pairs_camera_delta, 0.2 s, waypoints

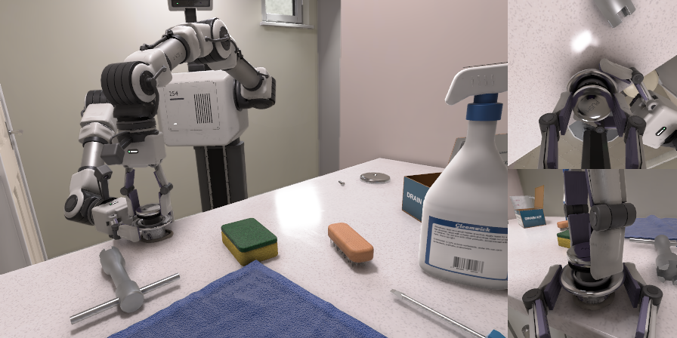R -189 104 572, 85 8 -51, -52 26 -82, 71. L -192 69 563, 6 96 26, -99 3 12, 49. Camera 262, -6 -96 -26

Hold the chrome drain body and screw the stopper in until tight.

R: position x=+0 y=+0 z=+0 grip=-10 | L: position x=+0 y=+0 z=+1 rotation rx=+0.1 ry=+1.0 rz=+0.3 grip=-5
